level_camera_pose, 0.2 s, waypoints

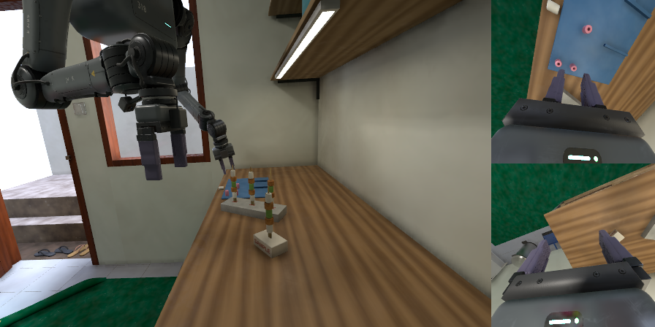R -164 96 447, 0 100 0, 20 0 98, 94. L -95 257 1048, 18 97 15, 97 -20 14, 33. Base. Camera 394, -1 21 98, 100 6 0
R459524362500600500520500598094 L476564512518597515597480514033 B500500500

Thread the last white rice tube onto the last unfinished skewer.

L470571522520597513593477527033
